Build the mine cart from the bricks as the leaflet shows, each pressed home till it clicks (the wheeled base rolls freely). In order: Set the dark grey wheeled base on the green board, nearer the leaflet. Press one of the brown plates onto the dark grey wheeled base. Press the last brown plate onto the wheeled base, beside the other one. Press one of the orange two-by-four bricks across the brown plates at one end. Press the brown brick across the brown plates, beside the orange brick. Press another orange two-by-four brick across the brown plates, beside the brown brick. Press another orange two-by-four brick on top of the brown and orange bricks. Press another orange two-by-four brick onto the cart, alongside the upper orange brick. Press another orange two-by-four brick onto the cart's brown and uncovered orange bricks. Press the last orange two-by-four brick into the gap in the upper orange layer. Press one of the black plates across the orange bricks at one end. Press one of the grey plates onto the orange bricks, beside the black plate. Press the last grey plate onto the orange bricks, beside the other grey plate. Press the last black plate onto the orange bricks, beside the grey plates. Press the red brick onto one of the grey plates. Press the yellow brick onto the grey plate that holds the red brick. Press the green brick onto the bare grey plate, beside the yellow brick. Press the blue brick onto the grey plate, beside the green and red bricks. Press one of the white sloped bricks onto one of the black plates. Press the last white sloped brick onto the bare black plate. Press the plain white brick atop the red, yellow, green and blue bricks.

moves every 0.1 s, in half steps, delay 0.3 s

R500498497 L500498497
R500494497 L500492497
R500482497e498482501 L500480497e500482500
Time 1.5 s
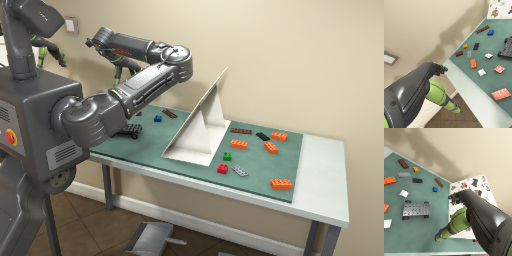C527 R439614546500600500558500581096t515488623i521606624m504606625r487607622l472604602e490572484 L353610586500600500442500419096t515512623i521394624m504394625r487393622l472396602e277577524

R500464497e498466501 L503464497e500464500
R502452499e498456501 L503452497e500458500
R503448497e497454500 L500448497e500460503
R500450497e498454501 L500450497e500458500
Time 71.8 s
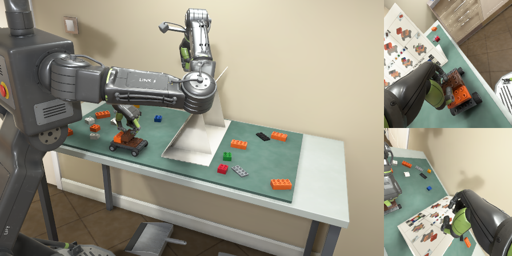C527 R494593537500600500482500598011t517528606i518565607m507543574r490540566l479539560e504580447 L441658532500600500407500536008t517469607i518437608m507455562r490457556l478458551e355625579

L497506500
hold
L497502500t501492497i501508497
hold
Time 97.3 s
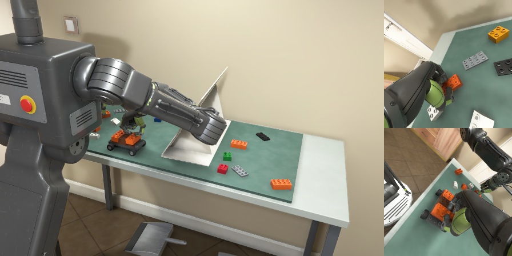C527 R445658531500600501405500532003t518533607i518560608m506543574r490540566l479539560e514614466 L398670603500600500547499412007t518469606i518437607m506457566r490459558l479460553e344627539

R501532493i500496501
R502536490497498497500t500502501
R505536491
R505536491495500498500t500502503
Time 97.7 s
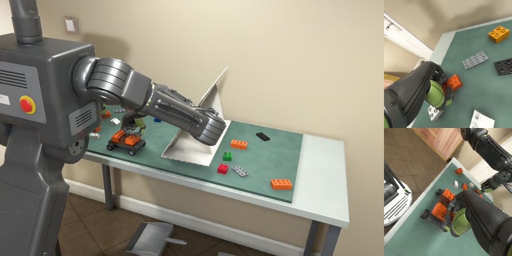C527 R445660532500600501405500532000t518536605i519553606m507544574r490540566l479539560e514615466 L397670603500600500547500412007t518469606i518437607m506457566r490459558l479459553e344627539

R505534491t500497503i499503503
R506522493t501500502i500500502m500500499r500500499l500500499
R504512494497500499500t501503500i500498500m500500497r500500497l501500497
R501504497500500500500t501505499i501496499
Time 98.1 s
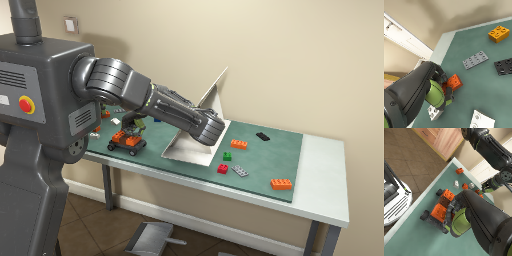C527 R445660532500600501405500532000t517538603i520550605m507544574r490540566l479539560e513615466 L397670603500600500547500412007t518469606i518437607m506457566r490459558l479459553e344627539

R499500498m500500497r500500497
R499498498t501504499m500500497r500500497l501500497 Lt500496499i501504499m500499499r499499499
Rt501505499i500496499m500500497
Rt501506498i500495498m500500497r500500497
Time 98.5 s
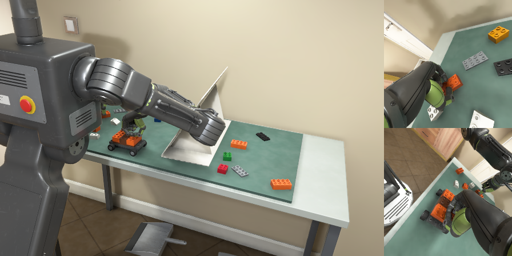C527 R445660532500600500405500531000t518539604i520550605m507544571r490540564l479539557e513615466 L398670603500600500547499412007t518469606i518437607m506457566r490459558l479459553e344627539

Rt501505498m500500497r500500497l500500498
Rt501506498m500500497l500500498
Ri501494497m500500497r500501497
Rr500500498l500500499
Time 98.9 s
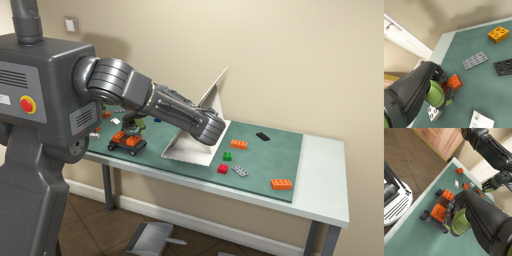C527 R445660532500600500405500531000t517539605i520550606m507544568r490540560l480539555e514615466 L398670603500600500547500412008t518469607i518437608m506456565r490458558l478459553e344627539

R500492496t501503498i500498498m499500500r499500500l500501500 L499494498
R503480492500502500500t500496500i499506500m500500505r500500504l500500502 L499488498
R514468478501508502500t500490501i498514501m500499508r499502506l500500505e521478479 L500476496
R529464461501514502500t500490503i498515502m500500504r500500507 L505470491502502499500
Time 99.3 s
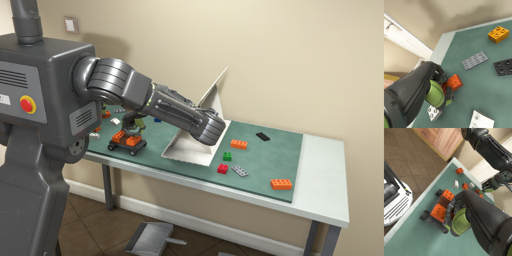C527 R445660532500600500405500531000t517539605i520550606m507544565r491540558l479539553e514615466 L398670603500600500547499412008t518469607i518437608m506456565r490458558l478459553e344627539

R546466442500520500500t500492503m500500502 L513468481502506499500
R558470428500526500500t500497500m500500503r500499503l500500502 L521468469500512500500
R562474422500528500500m500500504 L530474458500516500500
R563476419500528500500l500500502 L534480450500518500500
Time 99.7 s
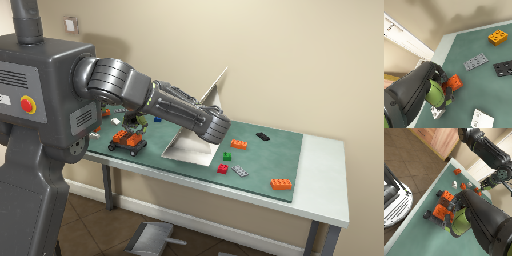C527 R450654525500600501408499539008t517530607i518563608m506543571r490541564l479539557e520608456 L399665602501600500546500411008t517469607i518437608m506456565r490458558l478459553e343626540

R563476419500528500500 L537484446500518500500e505502498
R563476421499528498500 L537486446498520501500
R568480426499528498500 L537486446497520499500
R573484432498528501500 L538488443499520498500
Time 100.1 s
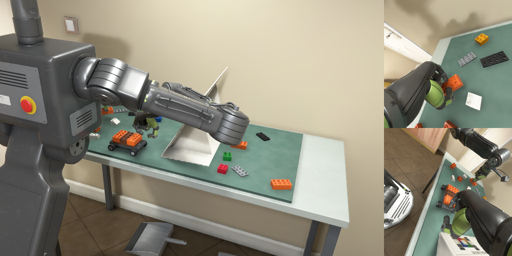C527 R464648508500600501418499558011t517529606i517566608m506543574r490540566l478539559e527591430 L406660592500600500535500406008t517469607i518437608m506456565r490458558l478459553e344627539

R584494443498526501500 L538488443500520500500
R592504457499524498500 L538488443500520500500
R598512469499522498500 L539486445500520500500
R599518476500520500500 L539486445500522500500
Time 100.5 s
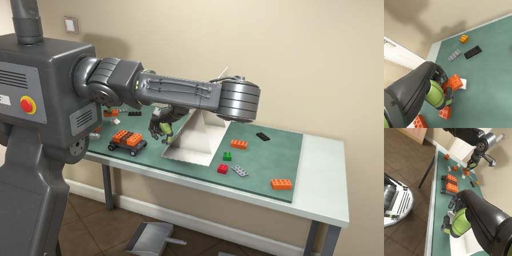C527 R478645494500600501431499572011t517529606i517566608m506543574r490540566l478539560e525569414 L413658581501600500522500402008t517469607i518437608m506456565r490458558l478459553e346628538

R600520479500520500500 L539486445500520500500e522500499
R600518479499520498500 L538486443499520498500
R598516478499520498500 L538486443499520498500
R598518478500520500500 L538488443498520501500
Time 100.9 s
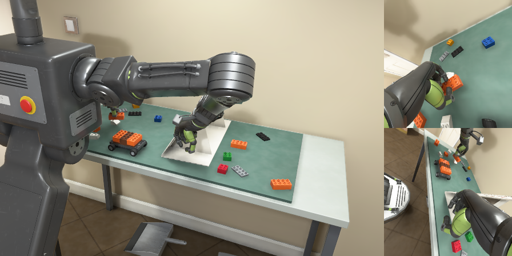C527 R500648487500600501444499583011t517529606i517566608m506543574r490540566l478539560e520556406 L422655569500600500506500400008t517469607i518437608m506456565r490458558l478459553e350630536

R596518479500518500500 L538488443498520501500
R598518478499518498500 L539488445499520498500
R598518478499520498500 L537490446499520498500
R598518480499520498500 L535492447500518500500e534498493
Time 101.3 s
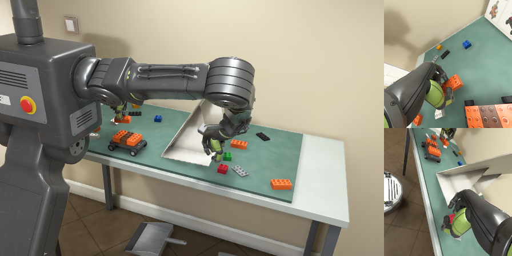C527 R522652482500600501458499591011t517529606i517566608m506543574r490540566l478539560e519558404 L431653556500600500491500400008t517469607i518437608m506456565r490458558l478459553e356630535

R598518480499520498500 L534494448500516500500e534496493
R596518479500520500500 L530496454500512500500
R590516482500520500500 L525498463499510498500
R582514483499518498500 L521500469499510498500
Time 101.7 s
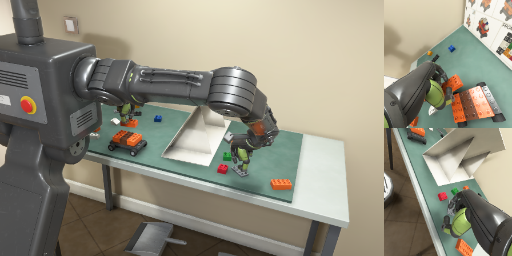C527 R548657478500600500474500596011t517529606i517566608m506543574r490540566l478539560e521565407 L441651543500600500475500403008t517469607i518437608m506456565r490458558l478459553e365630533

R568512485499514498500 L516502473500508500500
R552512488499510498500 L512504477500506500500
R533512492499506498500 L507504486
R517510494499504498500 L501506493
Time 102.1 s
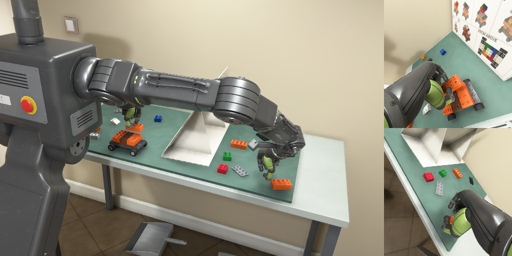C527 R566661474499600501486499599011t517529606i517566608m506543574r490540566l478539560e524571411 L447651536501600500468500405008t517469607i518437608m506456565r490458558l478459553e368631531

R505506496
R499500498
hold
hold
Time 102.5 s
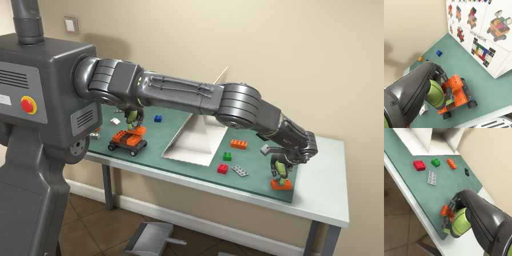C527 R575664472500600500492500600011t517529606i517566608m506543574r490540566l478539560e526575416 L449652532500600500465500406008t517469607i518437608m506456565r490458558l478459553e370631530

hold
hold
hold
R496496500
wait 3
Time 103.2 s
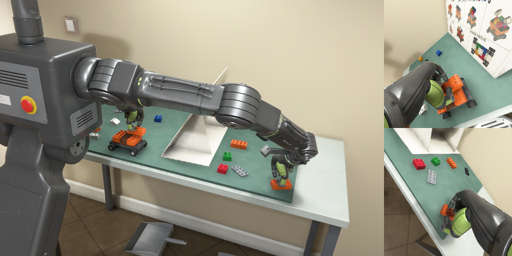C527 R575665472500600500492500600011t517529606i517566608m506543574r490540566l478539560e526575416 L449652532500600499465500406008t517469607i518437608m506456565r490458558l478459553e370631530

R497496499
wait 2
R505490506 L497502499500502500500
R513486514 L496504502500504500500
R522490521500502500500 L495506502501504502500
R527496525 L496504500500504500500
R519504518 L497504499
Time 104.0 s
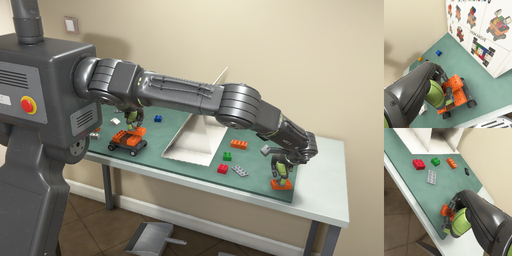C527 R576664473500600500492500600011t517529606i517566608m506543574r490540566l478539560e526576417 L449653532500600499464500407008t517469607i518437608m506456565r490458558l478459553e369631530

R508508507 L497504499
L497504499
R497498499 L497506499
Lt501495498
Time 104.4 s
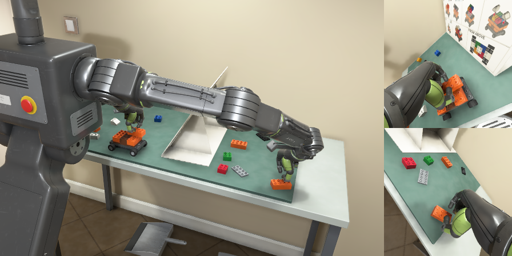C527 R581664478500600500493500600011t517529606i517566608m506543574r490540566l478539560e527581423 L448654533500600499462499407008t517469607i518437608m506456565r490458558l478459553e368632530

Li500505498m500500499l500499499
Lt501494497r500499499
Lt501493497i501506498m500499498
Lt501492497i501507498r500499499l500500499
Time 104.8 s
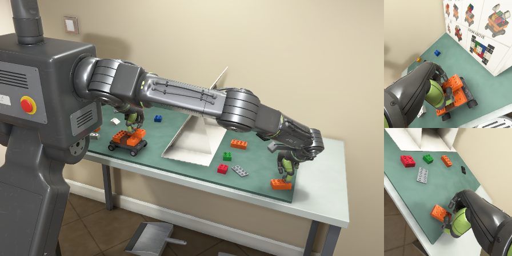C527 R581665478500600500493500600011t517529606i517566608m506543574r490540566l478539560e527581423 L449655533501600500462500407008t517469606i518437607m506456565r490458558l478459553e368632530

Li501507497
hold
Lr500500499
R497498499
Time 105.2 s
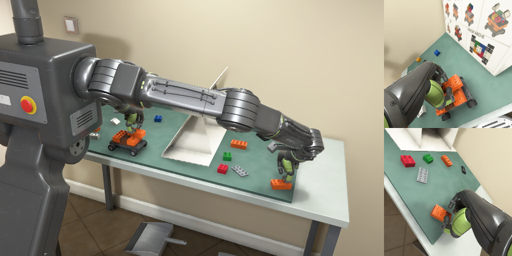C527 R581665478500600500493500600011t517529606i517566608m506543574r490540566l478539560e527581423 L449655533500600500462500407008t517469606i518437607m506455563r490457557l478458551e368632530

R497506499 L496510500501500502500
R497514499500498500500 L495518498499500503500
R497518499 L495524498
R497518499 L493530499499500503500
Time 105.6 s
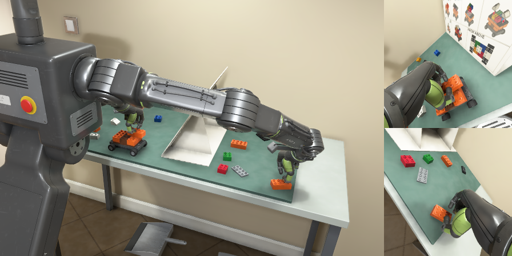C527 R581665478500600500493500600011t517529606i517566608m506543574r490540566l478539560e527581424 L448655533500600500462500407008t517469606i518437607m506455563r490457556l478459551e368632530

R498514501 L491534500
R499510503 L491538500498500505500
R499504503 L491538500
L491536500
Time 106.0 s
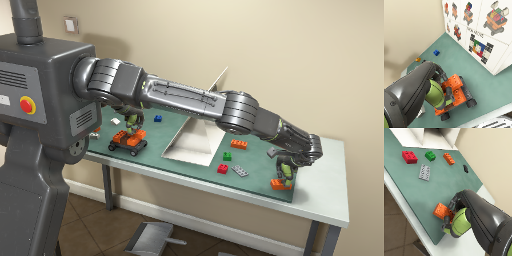C527 R581670477500600500492500600011t517529606i517566608m506543574r490540566l478539560e527584426 L449656533501600500462500408008t518469605i518436606m506455563r490457556l478459551e368633529

L492524501
R499500503 L492512501497498503500e502498504
L496504502
L498500501501500502500
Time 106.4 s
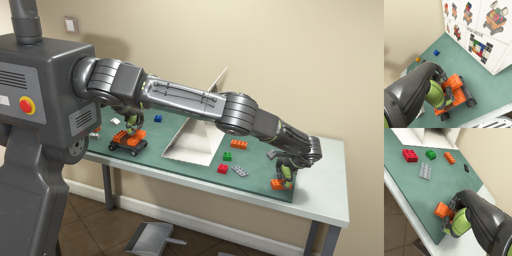C527 R581670477500600500492500600011t517529606i518566608m506543574r490540566l478539560e527585426 L449656532500600500462500408008t518468604i518436605m506455563r490457556l478459551e368633529

L497500499
L496500500500500500500
hold
hold
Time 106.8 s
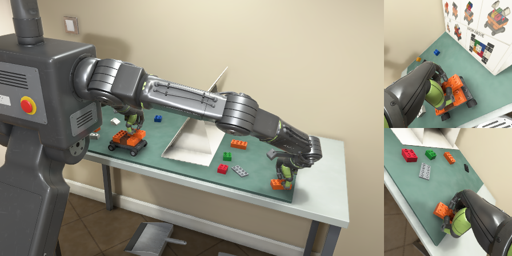C527 R581671478500600500492500600010t517529606i518565607m506543574r490540566l478539560e527585426 L449656533500600500462500407008t517469606i518437607m506455563r490457556l478459551e368632530

hold
Rt500504500i500496501
Rt500502500i500499500
Rt500504499i500496499m500500498r500500498l501500498
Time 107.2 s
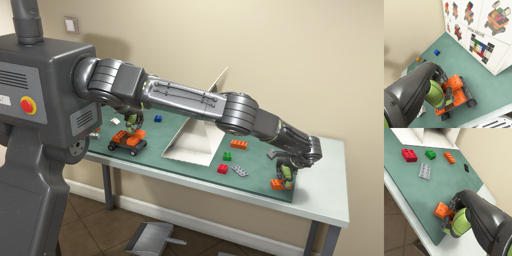C527 R581670478500600500492500600010t517529606i518565607m506543574r490540566l478539560e527585426 L448656533500600500462500407008t517469606i518437607m506455563r490457556l478459551e368632530

Rt501507497i501494497m500500497r500500497
Ri501493497m500500497l501501497
Rt501507497m500500497r500500497
Rt501508497m500500497r500500497l501500498
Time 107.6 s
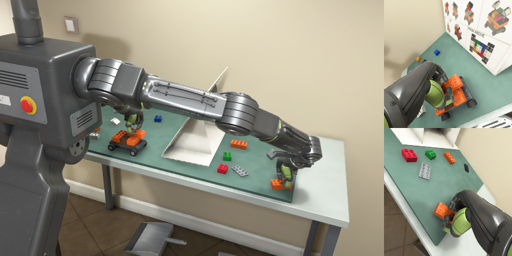C527 R581671478500600500492500600007t517531606i518563607m506543573r490540565l479539558e527585426 L448656533500600500462500407008t517469606i518437607m506455563r490457556l478459551e368632530

Rm500500497r500500497l500500498
Ri501493497m500500497r500500497l500500498
Lt501493497i501506498
R497492499m500500497r500501497l500501498 L497500499t500497499i500502499
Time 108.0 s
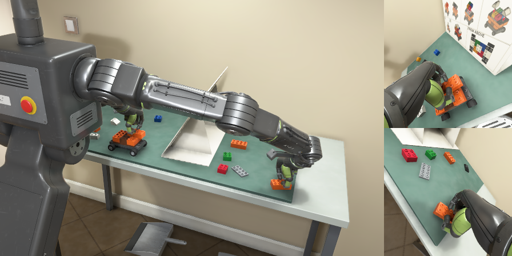C527 R581670478500600500492500600007t517531606i518563607m506544569r490540561l479540555e527585426 L448656533500600500462500407008t517469606i518437607m506455563r490457556l478459551e368632530

R497488499 L497498499t500501500i500499500
R498480501m500500497r500501498l500501498 L497488499500502500500t500503500i500498500
R496472502500498500500 L493476499500504500500
R493468503500492500500m500501498r500501498l500501498 L484474498502512499500t500502500i500498500m500501503r500501502l500500501
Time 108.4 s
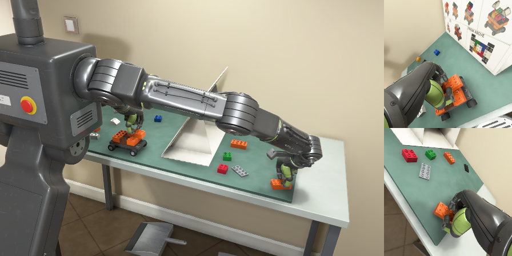C527 R581670478500600500492500600007t517532607i518563607m506544566r490540559l478541553e527585426 L448656533500600500462500407008t517469607i518437607m506455563r490457556l478459551e368632530

R488468508502488499500 L473480499502522499500m500501506r500503503l501503503
R485472511500486500500 L464490498500530500500r500502506l501502505
R485476511500484500500m500501499r499502499 L460498498500536500500m500500506r500501504l501501503
R484482514501480502500 L459502496500538500500m500500505r500500503l501500502
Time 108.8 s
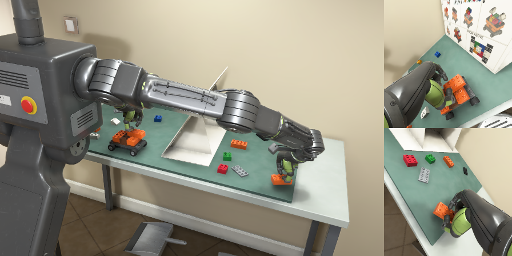C527 R581665479500600500488500599007t517532607i518563607m506544564r490541557l478542551e527582424 L446652533500600500456500410011t517472606i518435607m506455564r490458557l478459551e367631532

R484486514500478500500 L458504495499538498500m500501505r500500502l501500502
R485488515500480500500 L456504495499538498500r500500502l500500502e429482518
R483488516500480500500 L457504497500538500500r500500502l500500502
R482486514500478500500 L457502497500538500500r500500502l500500502
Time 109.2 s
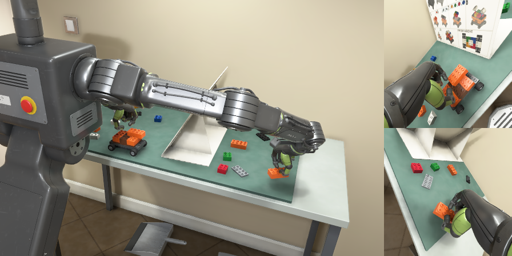C527 R578661481500600500474500597007t517532607i518563607m506545562r490543555l478542551e528582425 L438652532500600501433500426011t517472606i518435607m506456572r490459562l479461555e354630536

R484486514500478500500 L457502497500538500500r500500502
R484488514500480500500 L457504497500538500500r500500502l501500502
R482486514500480500500 L459504496497536499500
R482486514500480500500 L459504496497536499500
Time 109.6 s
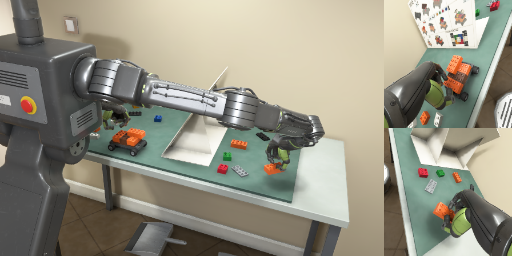C527 R575658485500600500459500591007t517532607i518563607m506545562r490543555l478542551e528583428 L429653532500600501414500448011t517472606i518435607m506457574r490460564l478461558e338626539

R482488514501480502500 L457502497500538500500
R485488515500478500500 L457502497500538500500
R485486515500478500500 L457504497500538500500
R483486516500480500500 L457504497500538500500
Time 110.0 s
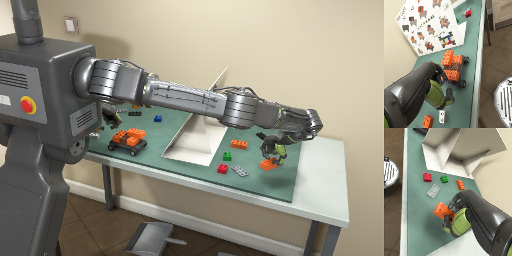C527 R571656489500600501445500584007t517532607i518563607m506545562r490543555l478542551e529584431 L420654531500600500403500474011t517472606i518435607m506457574r490459566l479461560e323619540

R484488514500480500500 L457504497500538500500
R484488514500478500500 L458504495500538500500
R484486514500478500500 L458504495500538500500
R482486514500480500500 L457504497498538501500
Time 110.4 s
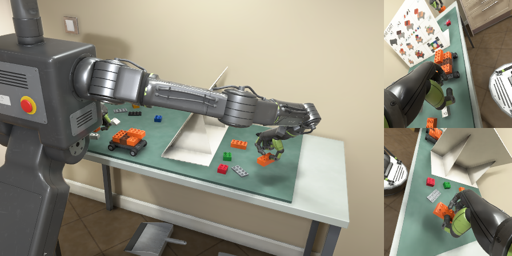C527 R569654492500600501432499574007t517532607i518563607m506545562r490543555l478542551e529585436 L411655531500600500400500503011t517472606i518435607m506457574r490459566l479461560e312611540

R484486514498480501500 L457504497498538501500
R484488514498478501500 L456504495500540500500
R482488514500478500500 L457504497500540500500
R482488514500480500500 L457502497500538500500
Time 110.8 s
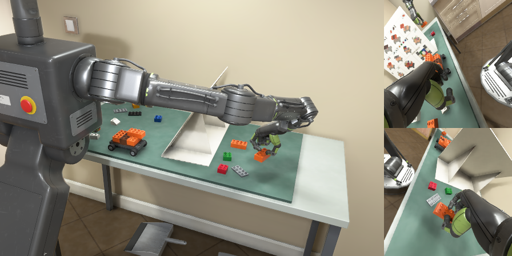C527 R565651495500600500421499562007t517532607i518563607m506545562r490543555l478542551e529585440 L402656530500600500405500532011t517472606i518435607m506457574r490459566l479461560e305605540

R484486514500480500500 L456502495500538500500
R484486514500480500500 L456504495500538500500
R483486516500478500500 L459504496500538500500
R483488516500478500500 L457504497500538500500
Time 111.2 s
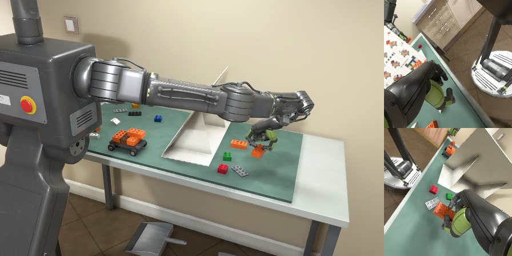C527 R562649499500600500411500546007t517532607i518563607m506545562r490543555l478542551e529585447 L392657529500600500421500561011t517472606i518435607m506457574r490459566l479461560e300600538

R482488514500480500500 L457504497500540500500
R484486514500480500500 L459504496500540500500e500490504
R484486514500478500500 L458504495500538500500
R484488514500478500500 L456504495501538502500
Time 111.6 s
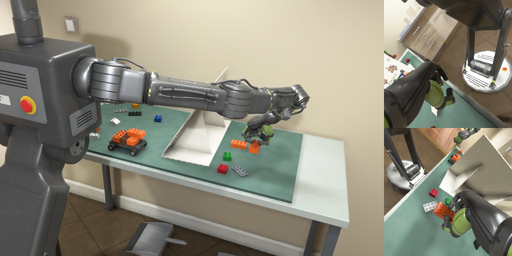C527 R559647502500600500406500533007t517532607i518563607m506545562r490543555l478542551e528585451 L384658529500600500439500579011t517472606i518435607m506457574r490459566l479461560e299599537

R482488514500480500500 L456504495501538502500
R484488514500482500500 L457504497500538500500
R486488513500482500500 L457504497498538501500
R487488510500484500500 L459504496498538501500
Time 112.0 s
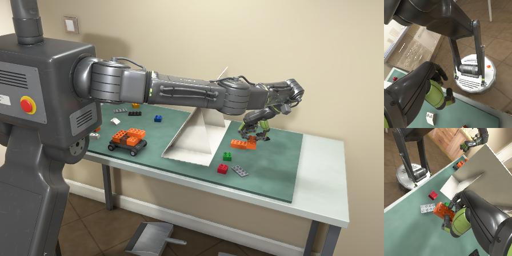C527 R556645506499600500402499517007t517532607i518563607m506545562r490543555l478542551e528585456 L375660528500600500465500594011t517472606i518435607m506457574r490459566l479461560e298598538

R487490510500486500500 L459504496500536500500
R488494508500488500500 L458504495501538502500
R490496507500488500500 L458504495501538502500
R492498506500490500500 L461502496500536500500
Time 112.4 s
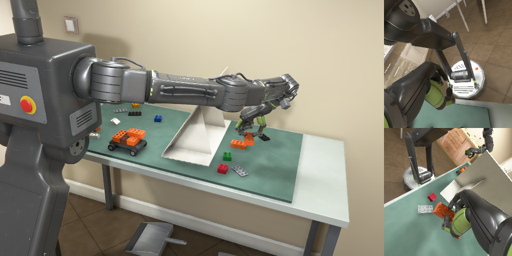C527 R553643509499600500400499503007t517532607i518563607m506545562r490543555l478542551e527584461 L365661528500600499496501600011t517472606i518435607m506457574r490459566l479461560e297597537

R493498503500494500500e499494512 L463502497500532500500
R496500500500496500500 L468504497500526500500
R497502499 L475506498500522500500
R497502499 L486504498500514500500
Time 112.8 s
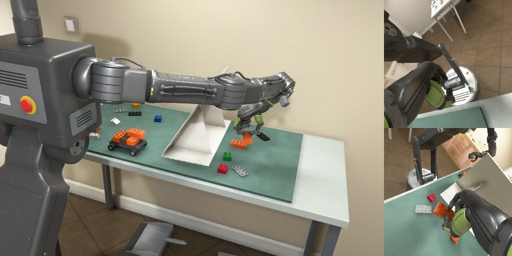C527 R552643510499600500400499496007t517532607i518563607m506545562r490543555l478542551e526584463 L357662527500600500524500597011t517472606i518435607m506457574r490459566l479461560e296596536

R497500499
hold
hold
hold
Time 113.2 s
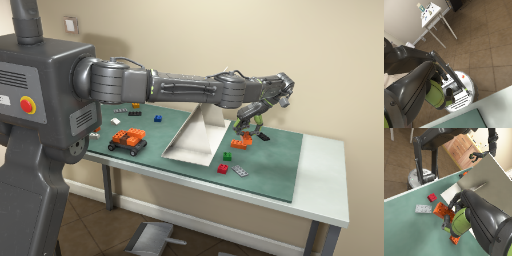C527 R552643511499600500400499495007t517532607i518563607m506545562r490543555l478542551e526584464 L353663527500600500534500594011t517472606i518435607m506457574r490459566l479461560e295596536

hold
L495504498500502500500
L493510499500504500500
hold
L497502499
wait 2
